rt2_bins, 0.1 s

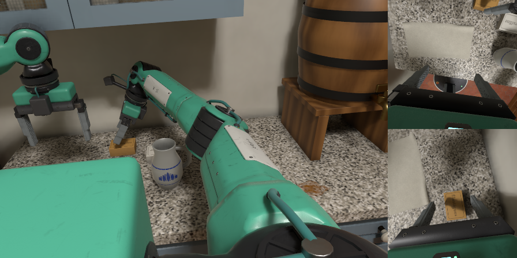R 805 -6 73, 0 52 -85, 100 1 0, 85. L 585 78 200, 0 0 -100, 0 -100 0, 110. Camera 3 -183 527, 86 -6 -50, -10 -99 -5

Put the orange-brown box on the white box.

0 129 127 122 128 128 128 58 128 128 128 128 128 128 0
